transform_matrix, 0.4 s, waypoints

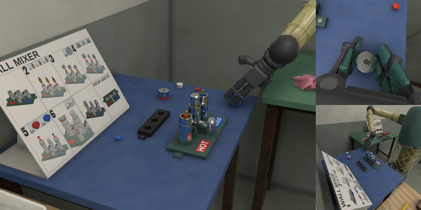R 745 -151 884, 61 6 -79, 10 -100 0, 37. Camera 335 876 1390, 52 -73 -45, -82 -58 -1
matrix: 0.789 0.098 0.607 0.745 0.078 -0.995 0.060 -0.151 0.609 0.000 -0.793 0.884; gripper: 0.037

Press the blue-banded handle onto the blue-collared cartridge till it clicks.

matrix: 0.787 0.120 0.605 0.747 0.095 -0.993 0.073 -0.142 0.610 0.000 -0.793 0.911; gripper: 0.027
